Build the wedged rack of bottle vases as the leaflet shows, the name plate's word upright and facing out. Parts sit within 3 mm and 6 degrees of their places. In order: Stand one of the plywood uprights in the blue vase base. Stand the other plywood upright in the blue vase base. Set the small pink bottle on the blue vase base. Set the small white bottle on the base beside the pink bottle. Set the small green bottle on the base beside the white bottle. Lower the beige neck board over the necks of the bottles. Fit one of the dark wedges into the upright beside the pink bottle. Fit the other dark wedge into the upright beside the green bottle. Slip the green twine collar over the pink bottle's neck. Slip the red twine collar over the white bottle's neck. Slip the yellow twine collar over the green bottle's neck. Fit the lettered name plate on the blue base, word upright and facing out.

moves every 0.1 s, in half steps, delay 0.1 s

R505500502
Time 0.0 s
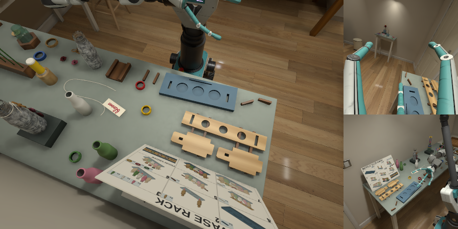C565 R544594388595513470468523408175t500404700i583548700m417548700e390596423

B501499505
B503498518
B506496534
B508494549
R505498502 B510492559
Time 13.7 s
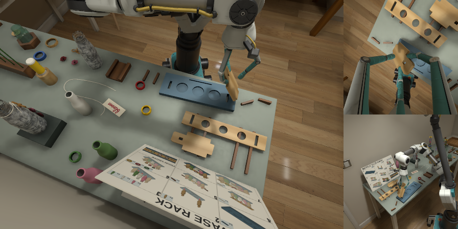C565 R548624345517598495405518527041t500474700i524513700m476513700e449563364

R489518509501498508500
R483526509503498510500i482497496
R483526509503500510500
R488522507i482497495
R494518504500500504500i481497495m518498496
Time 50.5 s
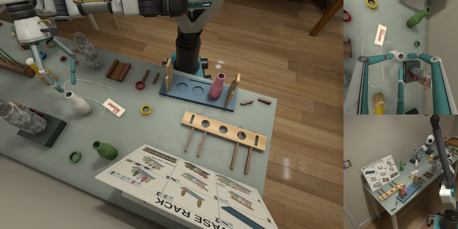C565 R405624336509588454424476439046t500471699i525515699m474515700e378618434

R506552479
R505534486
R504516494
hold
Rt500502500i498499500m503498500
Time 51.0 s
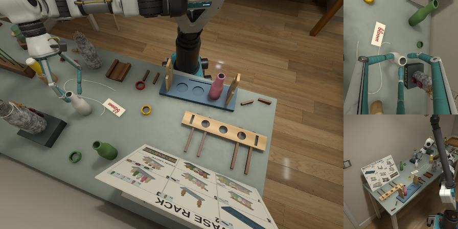C565 R406633333510588454424476439046t500471699i525515699m474515700e378620436

Rt500505500i496497500m505497500
hold
Rt500503499i496498499m504498499
Rt500510497i487493496m513492496
Rt500502500i497498499m504498499
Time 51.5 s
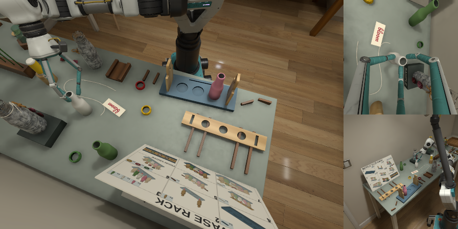C565 R406633333510588454425476439033t500477699i520511699m481511699e378620436

Rt500506499i492495498m508495498
Rt500518494i478488491m522487491
Rt500529488i464480482m536480482
Rt500527489i466480483m534480482
Rt500525491i468480484m533479483
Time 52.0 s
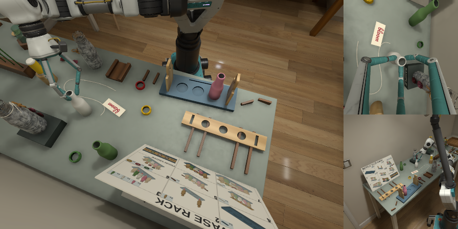C565 R406633333510588454424477439023t500482697i515510698m485510698e378620436

Rt500523492m532478484
Rm531478484
hold
Ri469481485m531479484
hold
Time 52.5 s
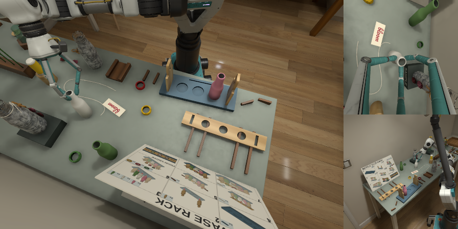C565 R406633333510588454425476439023t500482697i515509698m485510698e378620436

Ri470481486m531480485
R504480502t500523492
R508450501m530479485
R529426506500498500500
R559416511
R588422517502496502500i472482486m530481485
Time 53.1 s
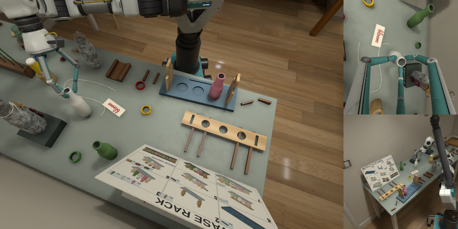C565 R408625333510588454425477438023t500481697i514509698m485509698e378616431

R604426520502494502500
R610430520504492502500e514450443
R612432521e518444444
R614434521504494500500e520438446
R614436521504492502500e524438442
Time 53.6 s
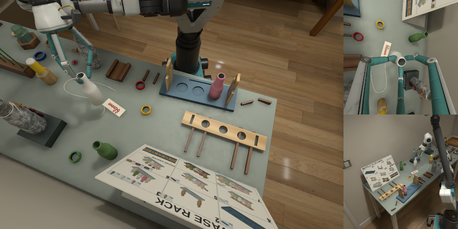C565 R431610337511589456428477435023t500481697i514509698m485509698e382604417

R612436519504492502500
R612436519502492500500
R614438521502494500500
R616444521502494500500e546434442
R620454523504492502500e548434446
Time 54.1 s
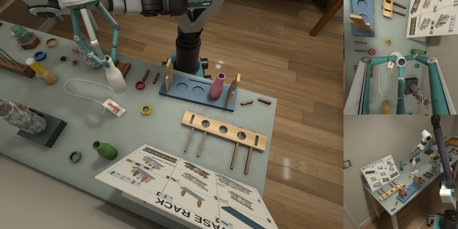C565 R455597341512591459431478431023t500481697i515509698m485509698e390588403

R624464522504492502500e552436448
R626474522502492500500e554442450
R626484522502494500500e556448451
R626498524504492500500t500523492i472481486m530480485e556456451
R624512522504492500500e558462451
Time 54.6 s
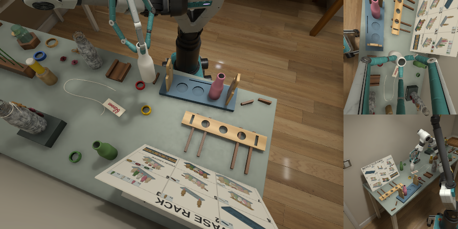C565 R482591346513592462435479427023t500481697i515509698m485509698e404573391

R620530523504492502500e555470454
R612550521502492502500
R604568518502492500500
R594584517502492500500
R583592516504492500500e535512457
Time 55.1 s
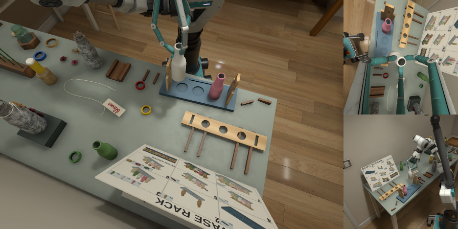C565 R507601350514593465440480423023t500481697i515509698m485509698e417568381

R577596516e535512459
R569590515504494500500e535516459
R559578511502494500500i473481486m529479485e531516463
R543554509
R525528506
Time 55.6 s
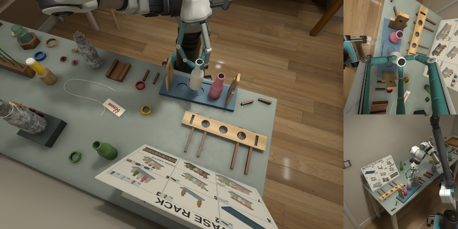C565 R522621353515594468444482420023t500481697i515509697m485508698e425569372

R510508505
hold
hold
hold
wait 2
R502512500502500502500
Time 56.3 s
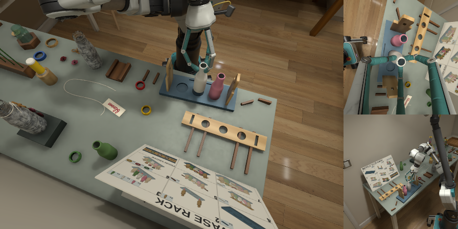C565 R524624353515594468444482419023t500481697i514509697m484508698e426570372

R502524496504500502500
R502530496
R502524498
R500520502
R502518502
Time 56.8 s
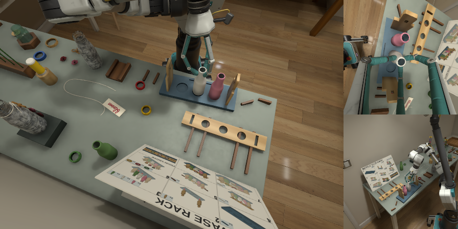C565 R524629352515594470444483419023t500481697i514509697m484508698e426572370

R502512502
hold
hold
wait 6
R500500502t499524491i474480487m530480485
hold
